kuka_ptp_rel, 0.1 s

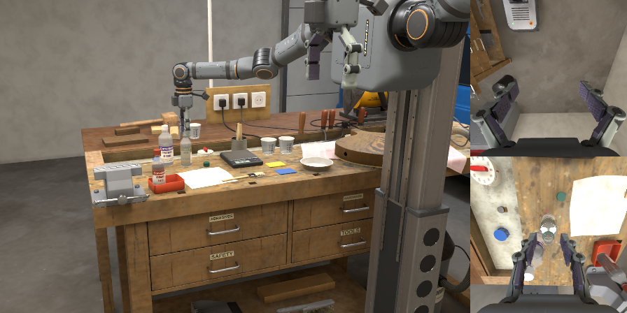R joints 25 55 46 48 -87 -35, 422 -665 145, 0 0 -100, 0 100 0, 45. L joints 0 137 117 134 -71 19, 402 336 458, 0 0 -100, 0 100 0, 106. Torso joints 931. Camera 823 1019 571, -32 -90 -30, -94 34 0

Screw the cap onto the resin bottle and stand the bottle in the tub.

R: GRIP(12.3)
